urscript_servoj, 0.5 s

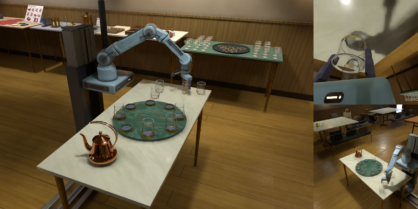R joints -14 54 0 79 -14 54 -46, 656 147 67, 1 1 -100, -71 71 0, 72. Torso joints 485. Base. Camera 1140 -1565 827, -34 81 -47, 92 39 0
servoj([-0.2395, 0.9427, 0.0013, 1.3871, -0.2437, 0.9388, -0.7972])
rq_move(0)
set_torso([0.485])
set_base([0.000, 0.000, 0.0000])

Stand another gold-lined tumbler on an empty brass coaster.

servoj([-0.2398, 0.9431, 0.0004, 1.3869, -0.2426, 0.9389, -0.7942])
rq_move(71)
set_base([0.000, 0.000, 0.0001])
